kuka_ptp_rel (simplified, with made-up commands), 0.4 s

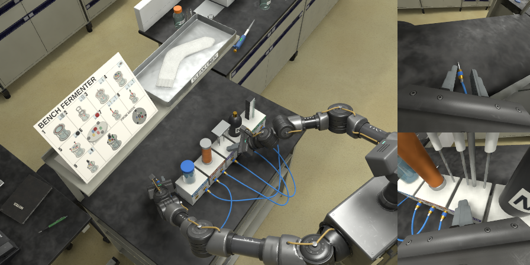R joints 70 6 -84 72 -30 -30 -94, 677 110 130, 58 54 -61, 68 -73 0, 0. L joints 70 41 -102 46 -9 13 -92, 779 447 62, 76 -25 -60, -32 -95 0, 31. Torso joints 761. Base. Camera -57 689 1659, 49 -28 -83, -58 -81 -7

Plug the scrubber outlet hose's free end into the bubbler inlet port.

R: PTP_REL {A1 0.01, A2 0.02, A3 0.00, A4 0.23, A5 -0.04, A6 -0.20, A7 0.08}
R: GRIP(0.1)
L: PTP_REL {A1 -4.35, A2 -8.07, A3 0.31, A4 -16.56, A5 2.79, A6 7.98, A7 -0.15}
